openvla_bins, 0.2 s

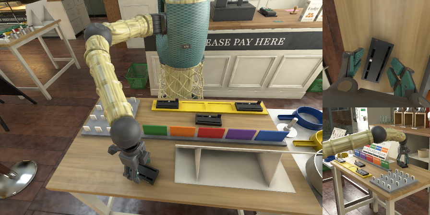R -87 235 592, 6 72 69, 41 -65 64, 74. Base. Camera 1408, -6 -72 -69

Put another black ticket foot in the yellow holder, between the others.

128 131 132 128 128 128 168 128 128 128
